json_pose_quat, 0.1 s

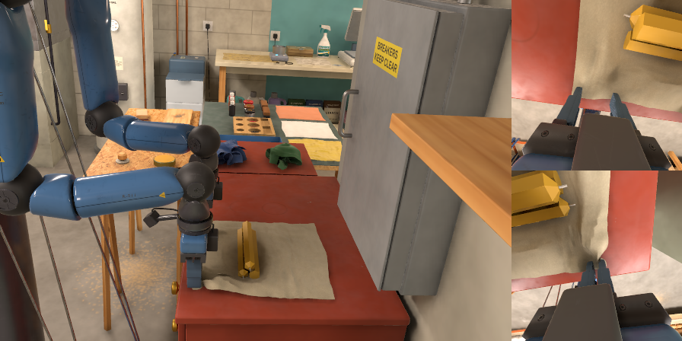R 366 -188 933, 0 0 -100, 0 -100 0, 9. L 371 29 936, 0 0 -100, 0 -100 0, 54. Base. Camera 417 -979 1530, 7 91 -40, 100 -5 6
{"right": {"position": [0.366, -0.188, 0.933], "rotation": [0.001, -1.000, 0.000, -0.001], "gripper": 0.009}, "left": {"position": [0.371, 0.029, 0.936], "rotation": [0.002, -1.000, 0.000, -0.001], "gripper": 0.054}, "base": [0.000, 0.000, 0.000]}

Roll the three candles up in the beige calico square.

{"right": {"position": [0.365, -0.187, 0.930], "rotation": [0.002, -1.000, -0.001, 0.002], "gripper": 0.004}, "left": {"position": [0.371, 0.029, 0.932]}}
